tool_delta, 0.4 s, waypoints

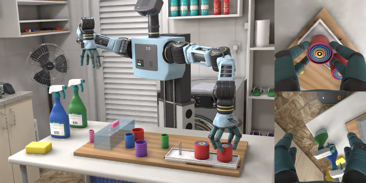R -269 246 1923, 0 100 0, 61 0 -79, 112, tips 19 -66 131, 19 66 131, -19 66 131, -19 -66 131. L 313 497 1261, 0 100 0, -92 0 -39, 40, tips 19 27 131, 19 -29 131, -19 -29 131, -19 28 131. Base. Camera 1414, -1 21 98, 100 4 0

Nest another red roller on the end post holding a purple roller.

R500500500500500500500 L500500503500500500485t500495498i500508498m500508498r500492498
